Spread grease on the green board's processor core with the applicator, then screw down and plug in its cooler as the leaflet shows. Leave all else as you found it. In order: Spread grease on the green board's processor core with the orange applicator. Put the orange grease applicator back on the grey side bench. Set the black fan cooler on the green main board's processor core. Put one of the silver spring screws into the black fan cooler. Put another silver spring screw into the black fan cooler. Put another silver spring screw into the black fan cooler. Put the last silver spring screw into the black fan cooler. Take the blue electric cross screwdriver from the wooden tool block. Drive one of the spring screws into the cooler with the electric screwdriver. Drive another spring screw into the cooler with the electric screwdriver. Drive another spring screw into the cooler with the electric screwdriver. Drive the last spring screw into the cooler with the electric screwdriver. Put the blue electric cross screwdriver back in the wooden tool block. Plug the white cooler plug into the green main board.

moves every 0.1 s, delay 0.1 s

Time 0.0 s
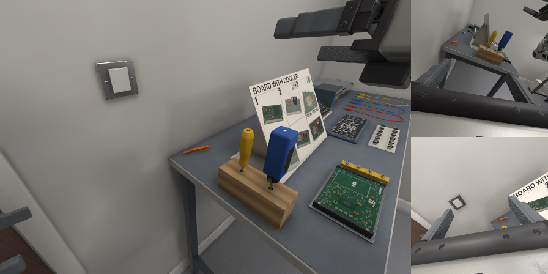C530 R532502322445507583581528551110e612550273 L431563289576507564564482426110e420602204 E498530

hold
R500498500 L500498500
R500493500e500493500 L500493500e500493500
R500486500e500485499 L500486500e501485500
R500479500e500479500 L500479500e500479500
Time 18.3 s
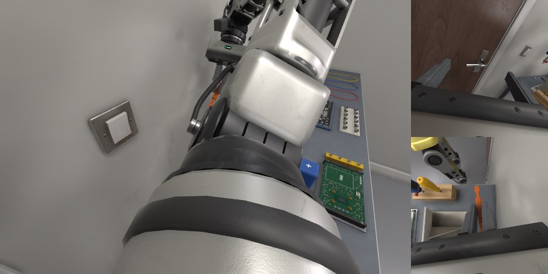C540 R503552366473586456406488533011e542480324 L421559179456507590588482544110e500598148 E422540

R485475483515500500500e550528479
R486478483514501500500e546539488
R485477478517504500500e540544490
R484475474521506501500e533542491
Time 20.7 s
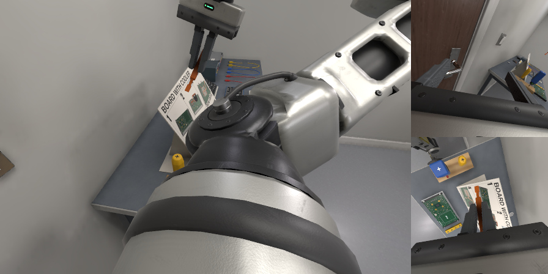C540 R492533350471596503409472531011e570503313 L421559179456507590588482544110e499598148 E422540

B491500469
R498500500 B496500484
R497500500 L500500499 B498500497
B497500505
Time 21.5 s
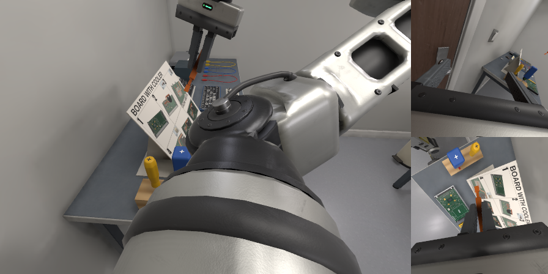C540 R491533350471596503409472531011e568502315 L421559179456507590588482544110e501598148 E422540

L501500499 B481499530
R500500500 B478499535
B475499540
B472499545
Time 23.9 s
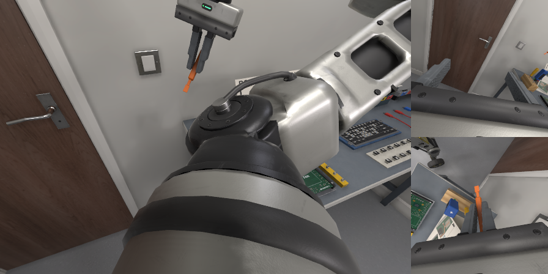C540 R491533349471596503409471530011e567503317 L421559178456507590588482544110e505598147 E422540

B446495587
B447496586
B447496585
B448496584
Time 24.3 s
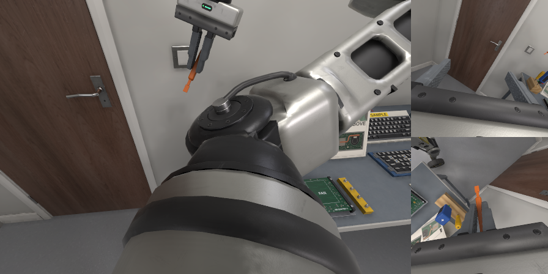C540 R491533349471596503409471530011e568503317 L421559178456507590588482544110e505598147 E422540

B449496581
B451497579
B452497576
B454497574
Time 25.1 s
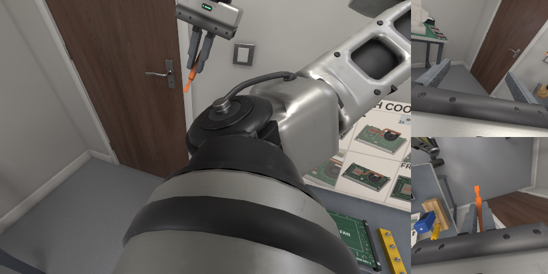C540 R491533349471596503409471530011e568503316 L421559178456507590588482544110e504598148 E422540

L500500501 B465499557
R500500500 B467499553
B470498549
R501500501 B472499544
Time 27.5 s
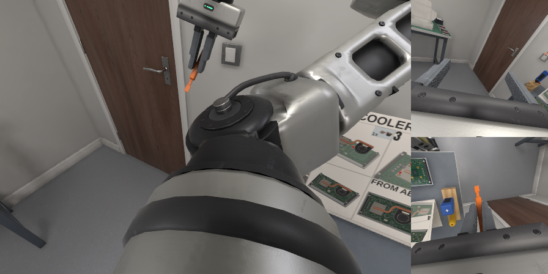C540 R492533350471596503409471531011e572503313 L421559179456507590588482544110e499598148 E422540

R501500500 B474502423
L500500500 B473502420
B473502418
R501500500 B472502416
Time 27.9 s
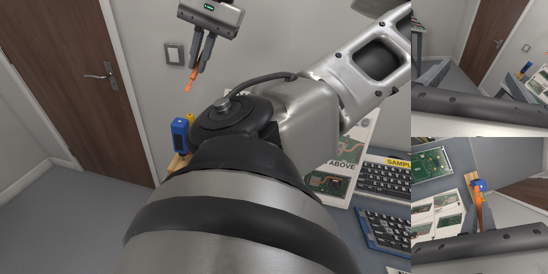C540 R492533350471596503409471531011e572503312 L421559179456507590588482544110e499598148 E422540

B472502415
B471502414
B472503415
B472502416
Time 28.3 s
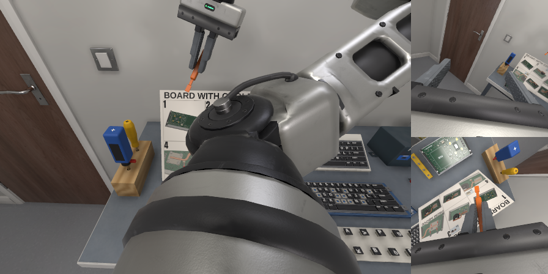C540 R492533350471596503410471531011e572503312 L421559179456507590588482544110e499598148 E422540

B473502418
B473502420
B474502424
B476502427
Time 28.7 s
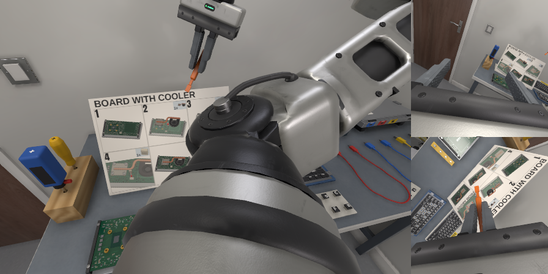C540 R492533350471596503409471531011e572503312 L421559179456507590588482544110e499598148 E422540

B478501432
R499500500500500499500 B479501437
R499500500 B480501443
B482501448
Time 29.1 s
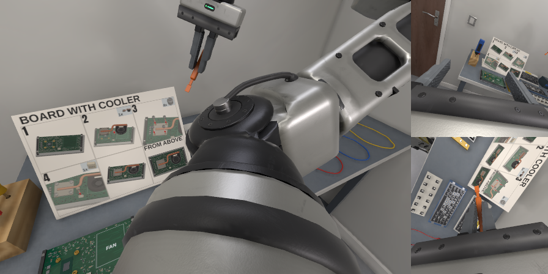C540 R492533350471596503409472531011e571503313 L421559179456507590588482544110e499598148 E422540

L500500499 B485501455
R499500500 L500500499 B488500462
B490500469
R499500500 B492500476
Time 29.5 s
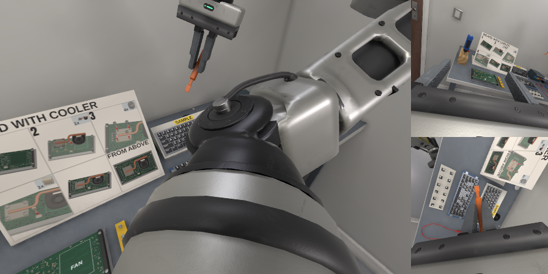C540 R492533350471596503409472531011e569503314 L421559179456507590588482544110e500598148 E422540

R499500500 B495500484
L500500499 B497500492
R498500500
hold
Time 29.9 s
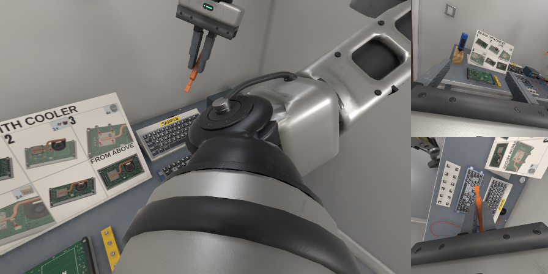C540 R492533350471596503409472531011e568502315 L421559179456507590588482544110e500598148 E422540

hold
hold
hold
R492506506499501500500e495509516
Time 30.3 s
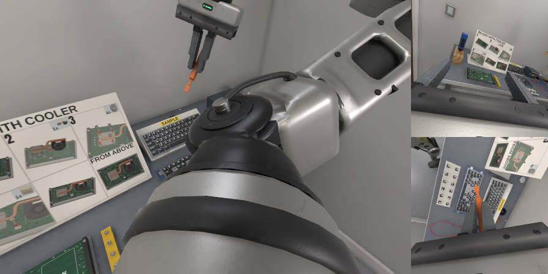C540 R491533349471596503409472531011e568502315 L421559179456507590588482544110e500598148 E422540

R483513514497502499500e488517533
R473521522495504498500e479515541
R468525527495505498500e473506538
R465526529495506498500
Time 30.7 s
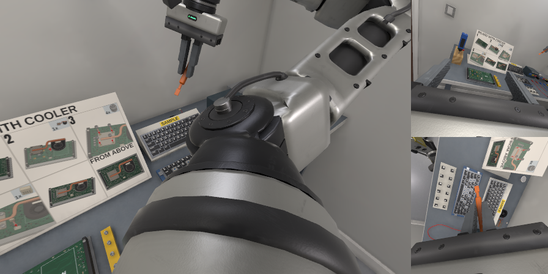C540 R481541358474596499410476537011e559507330 L421559179456507590588482544110e500598148 E422540

R465526531495506499500e467497531
R465528533495507500500e466501529
R466528534496508500500e465506528
R466527534496509500500
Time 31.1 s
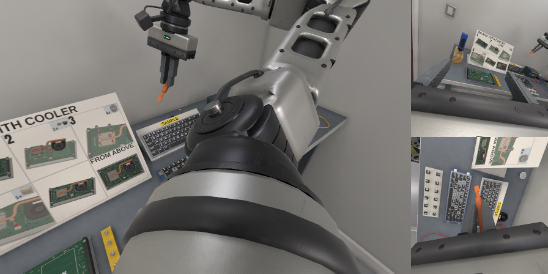C540 R467553371475597493414481548011e545508343 L421559179456507590588482544110e500598148 E422540

R467526536497511501500
R468527538498514503500
R470529537498518505500
R470531533497523507500
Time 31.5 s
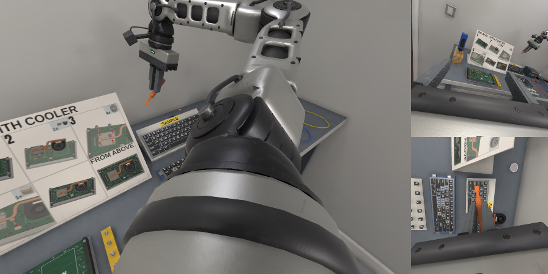C540 R453565386470595494426481565011e531517352 L421559179456507590588482544110e500598148 E422540

R469534528497527508500
R467537521496527507500
R464538514494526506500
R462539510493524505500
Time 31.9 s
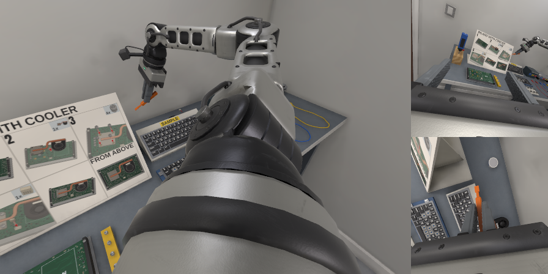C540 R439580395461592500457482589011e521526356 L421559179456507590588482544110e500598148 E422540

R461539508493522503500
R461538506493519502500
R461537505493518501500
R462536506493516500500
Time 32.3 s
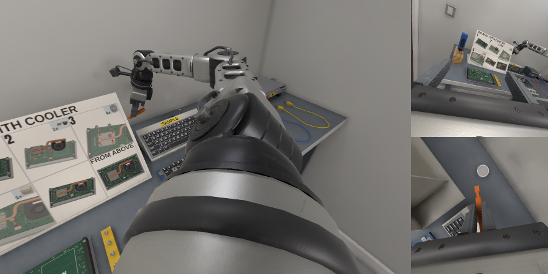C540 R423597398458591501485492599011e506541357 L421559179456507590588482544110e500598148 E422540

R464533506494515500500
R472526504495511500500
R481517503497508500500
R491508502
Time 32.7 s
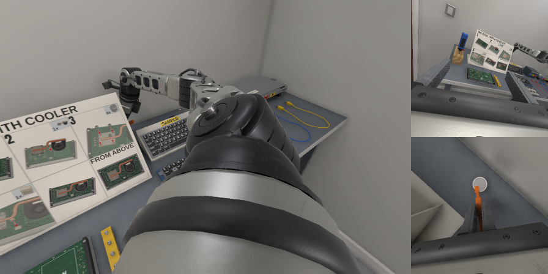C540 R411608399459591501501500600011e489550353 L421559179456507590588482544110e500598148 E422540

R497502501
hold
hold
hold
R498509502
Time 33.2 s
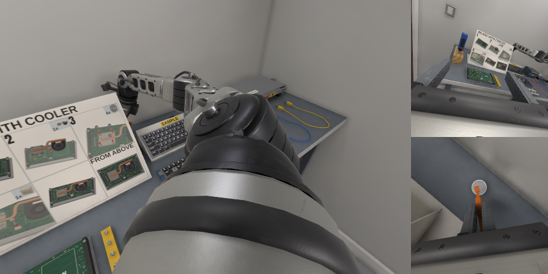C540 R410609399459591501503500600011e488550353 L421559179456507590588482544110e500598148 E422540

R497518503
R498521502
R501516501
R504509500
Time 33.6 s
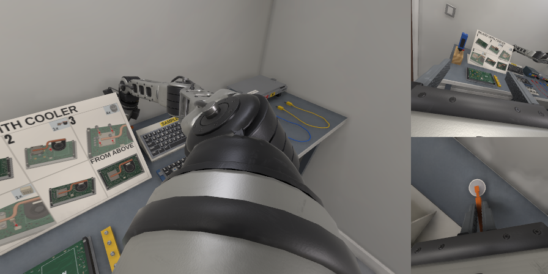C540 R410616400459591501502500600011e484553350 L421559179456507590588482544110e500598148 E422540

R505503500
hold
hold
hold
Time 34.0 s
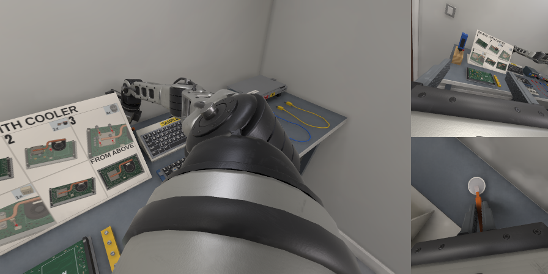C540 R410617400458591501502500600011e485553351 L421559179456507590588482544110e500598148 E422540

E508501
E529504
E560508
E594512
E623515
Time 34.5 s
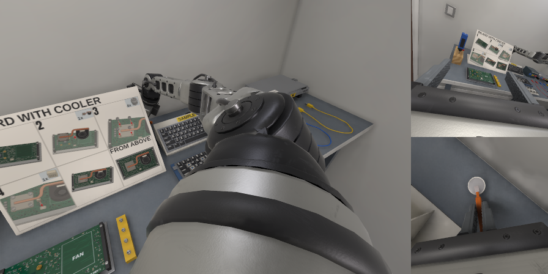C541 R446616414459591510522500598011e510553351 L413558195475507597595482526110e484598150 E433541

E641517
E647518
E640517
E620515
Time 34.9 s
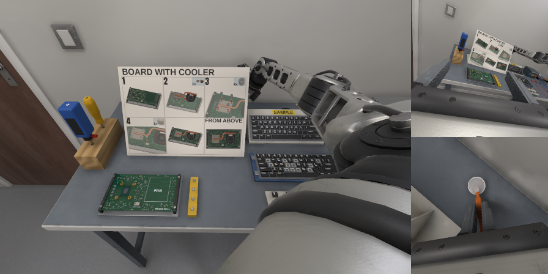C545 R561614412472591531574500568011e577551323 L409557250534507594593482468110e442596172 E468546

E589511
E552507
hold
hold
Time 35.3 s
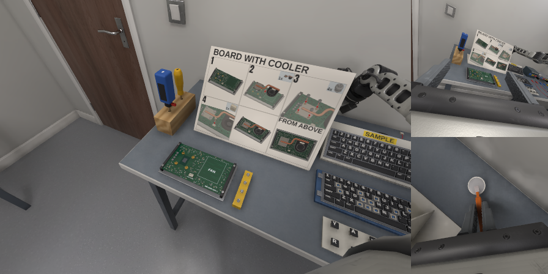C548 R612614385482591538590500543011e602550296 L419556276560507579579482441110e427595192 E485548

hold
hold
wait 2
R502490497
R502476496
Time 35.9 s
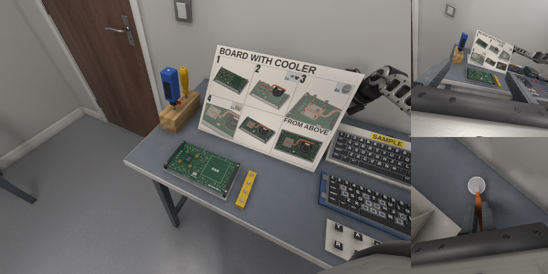C548 R614614384483591538591500542011e603550294 L419556277561507579578482441110e427595192 E486548

R501459497
R499451496501499501500
R499446494502498502500
R498445492503498503500
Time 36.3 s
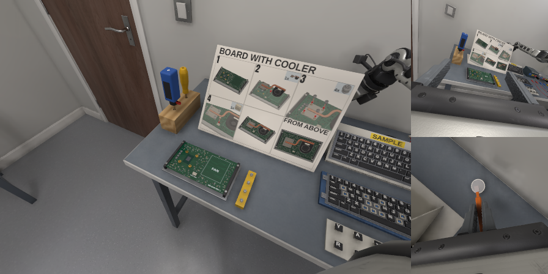C548 R614596382483591538591500542011e610542289 L419556277561507579578482441110e427595192 E486548

R497445491503497503500
R496446491503496503500
R494447489503496503500
R492447487503496503500
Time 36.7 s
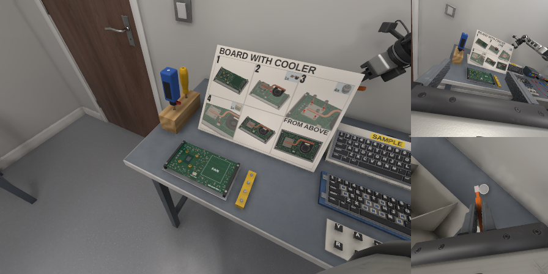C548 R613573378477588541589501546011e614535284 L419556277561507579578482441110e427595192 E486548

R490448485502495503500
R486449484502493503500
R482452481502492504500
R478455478502491504500
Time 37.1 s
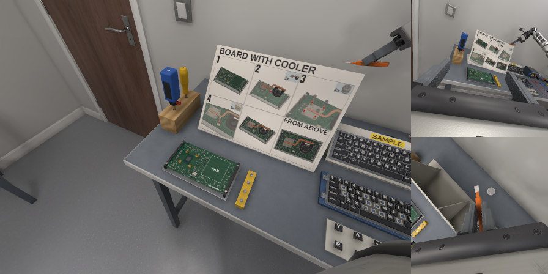C548 R607551371470585542584503554011e616531281 L419556277561507579578482441110e427595192 E486548

R471461474502490504500
R465468471502488504500
R460478470501488504500
R455489470501487504500
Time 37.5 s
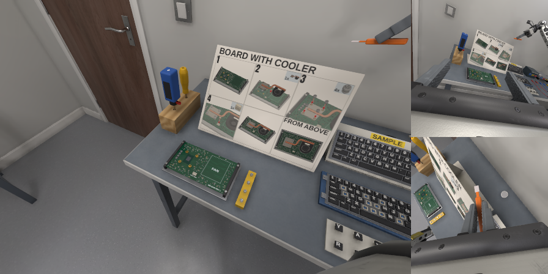C548 R595535360459582540575505566011e619528276 L419556277561507579578482441110e427595192 E486548

R452501471500488503500
R452509472500489502500
R452517475500490501500
R452522478499491500500
